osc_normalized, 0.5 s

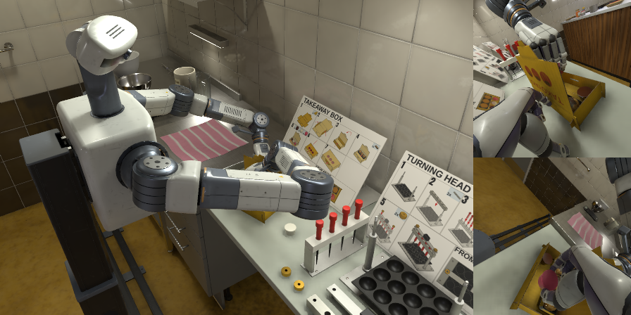R 458 -5 92, 0 0 -100, -27 96 0, 21, tips 15 23 124, 15 72 125, 6 45 65, -10 42 58, -22 41 52. L 540 112 41, -33 -11 -94, 15 97 -16, 54, tips 15 0 124, 15 -95 126, 6 -43 74, -10 -40 66, -22 -39 59. Base. Camera -112 -909 953, 41 73 -55, 85 -52 -6

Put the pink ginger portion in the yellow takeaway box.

[-0.003, 0.004, -0.280, 0.000, 0.000, 0.000, 0.89, 0.000, 0.000, 0.000, 0.000, 0.000, 0.000, 0.000, 0.000, 0.000, 0.000, 0.000, 0.000, 0.000, 0.000, 0.000, 0.000, 0.000, 0.000, 0.000, 0.000, 0.000, -0.14, 0.000, 0.000, 0.000, 0.000, 0.000, 0.000, 0.000, 0.000, 0.000, 0.000, 0.000, 0.000, 0.000, 0.000, 0.000, 0.000, 0.000, 0.000]
